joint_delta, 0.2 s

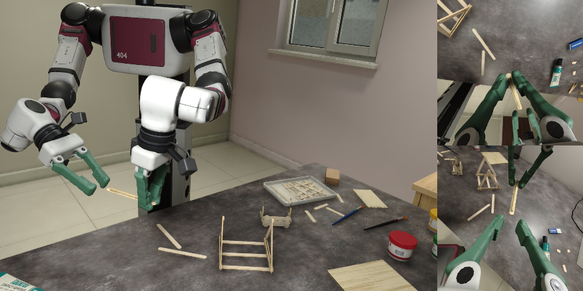R joints 45 -6 45 -125 67 -77, 539 116 163, 15 83 -54, 99 -17 0, 24. L joints 54 28 44 -148 103 76, 562 248 163, -3 -14 -99, 98 -18 0, 8. Torso joints 779. Camera 1098 502 503, -91 -21 -35, -25 97 6

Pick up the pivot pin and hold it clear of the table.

R520488471491485505500 L500500500500500500492
